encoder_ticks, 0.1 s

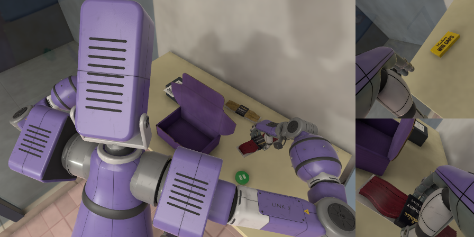R joints 52 82 -32 102 105 -55 -40, 456 -361 127, 0 0 -100, 67 74 0, 49, tips 15 13 125, 21 77 125, 4 77 125, -13 77 121. L joints 54 64 -25 125 37 -98 71, 471 340 152, 0 0 -100, -82 -57 0, 96, tips 15 12 123, 21 -106 124, 4 -106 125, -13 -107 122. Torso joints 426. Base. Camera -125 -231 893, 59 23 -77, 34 -94 -2
2643,2984,1681,3206,3244,1421,1590,49,15,13,125,21,77,125,4,77,125,-13,77,121,2660,2771,1768,3471,2465,938,2854,96,15,12,123,21,-106,124,4,-106,125,-13,-107,122,426,0,0,2048

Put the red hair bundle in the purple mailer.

2643,2987,1681,3212,3242,1423,1595,34,15,40,120,20,62,122,4,68,123,-13,74,121,2655,2775,1771,3472,2468,943,2855,96,15,12,123,21,-106,124,4,-106,125,-13,-107,122,426,-5,11,2028
